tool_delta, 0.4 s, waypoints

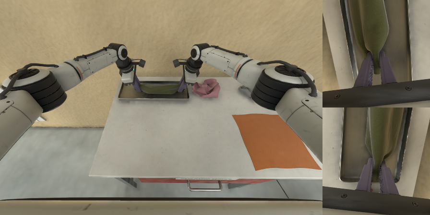R 112 503 536, -18 96 21, 2 -21 98, 15. L -129 502 536, 18 96 21, 1 21 -98, 15. Base. Head 0 52. Camera 1331, 0 79 62, 100 0 0

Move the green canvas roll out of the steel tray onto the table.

R501500488500500500492 L501500488500500500493 E500501
